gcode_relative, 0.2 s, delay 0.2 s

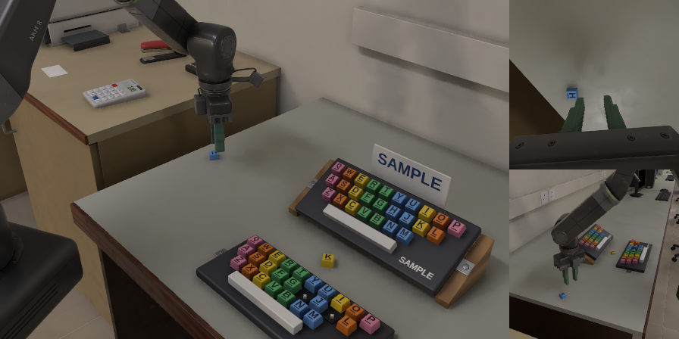R 580 -191 65, -1 -1 -100, -82 -57 1, 30. Base. Camera -381 -640 654, 79 30 -53, 35 -94 0

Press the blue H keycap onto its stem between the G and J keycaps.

G91 G1 X7.4 Y6.5 Z-6.5 A0.0 B-0.1 C-0.3 S29.7
